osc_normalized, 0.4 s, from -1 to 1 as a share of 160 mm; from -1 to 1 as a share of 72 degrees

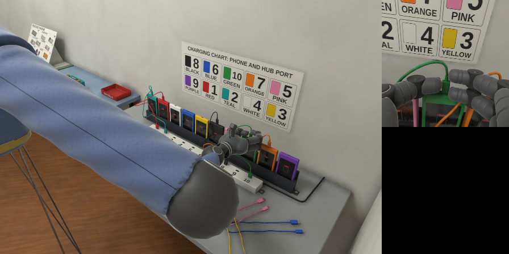R 856 -441 1028, 98 11 -16, 12 -99 6, 8, tips 0 -16 157, 15 13 159, -15 16 160. Base. Camera 38 -950 1661, 58 61 -54, 73 -69 1

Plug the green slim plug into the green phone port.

[-0.005, -0.002, 0.007, 0.000, 0.000, 0.000, 0.76, 0.000, 0.000, 0.000, 0.000, -0.001, -0.002, 0.000, 0.000, -0.001, 0.000, 0.000, 0.000]
